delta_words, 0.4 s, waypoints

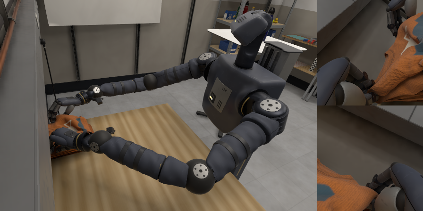R -396 585 686, -41 71 -57, -62 -68 -40, 1, tips 16 39 125, 22 56 126, 5 55 127, -12 47 121, -28 49 109. L -315 569 511, -57 82 -1, 73 50 -46, 0, tips 15 -40 124, 22 -54 127, 3 -50 126, -12 -46 122, -28 -49 109. Base. Camera 637, 6 55 83, 99 -11 0

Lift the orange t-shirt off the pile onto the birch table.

R right 90 up 104 away 44 tipaway 1 tipright 3 close 1t506546471i497473486m499483491r500500500l500500500 L right 98 up 95 away 53 tipnear 1 ccw 5 tipright 2t507457473i496531484m502513492r500500500l500500500 B500500500
